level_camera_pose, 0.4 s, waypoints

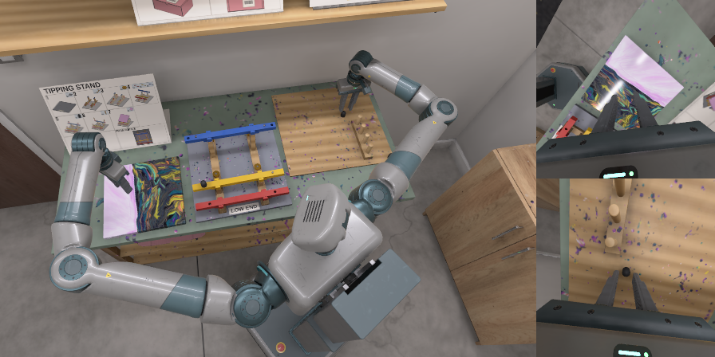R 362 1165 965, 0 100 -1, -98 0 -20, 32. L -485 1044 510, 0 100 0, -86 0 52, 36. Base. Camera 1228, 1 89 46, 100 -1 0
R591791491500600499402500480032 L379761377500600500414500552036 B500500500

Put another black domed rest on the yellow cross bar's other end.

R590800491500600500402500480032
